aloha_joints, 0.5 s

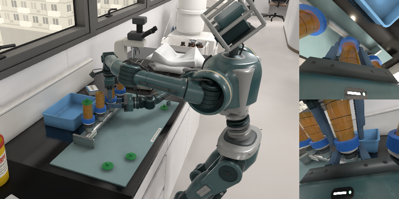R joints 57 6 -89 77 -42 -39 -77, 584 155 949, 82 58 -1, 58 -82 1, 49. L joints 101 23 -106 65 -75 83 75, 580 152 986, 0 -1 -100, 57 -82 1, 59. Torso joints 401. Base. Camera -269 1227 1662, 44 -77 -45, -86 -51 3
[1.756, 0.402, -1.857, 1.142, -1.314, 1.442, 1.307, 0.54, 1.002, 0.106, -1.551, 1.342, -0.736, -0.674, -1.336, 0.45, 0.401, 0.000, 0.000, 0.000]

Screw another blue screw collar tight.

[1.738, 0.412, -1.816, 1.152, -1.353, 1.463, 0.232, 0.48, 1.000, 0.106, -1.550, 1.341, -0.743, -0.672, -1.332, 0.36, 0.401, 0.000, 0.000, 0.000]
